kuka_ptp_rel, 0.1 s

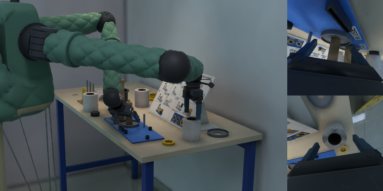R joints 81 71 -93 111 -97 80 60, 686 -455 126, 0 0 -100, -32 -95 0, 108. L joints 97 -8 -129 115 56 -95 -22, 556 -133 49, 66 32 -68, -44 90 0, 110. Torso joints 683. Base. Camera -720 -1828 697, 61 75 -24, 78 -63 0

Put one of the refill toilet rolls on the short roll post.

R: PTP_REL {A1 0.07, A2 0.00, A3 0.04, A4 0.02, A5 0.06, A6 0.10, A7 0.01}
L: PTP_REL {A1 1.25, A2 0.41, A3 1.95, A4 1.01, A5 2.36, A6 -1.38, A7 0.37}
SET_torso({t1 -1.1})
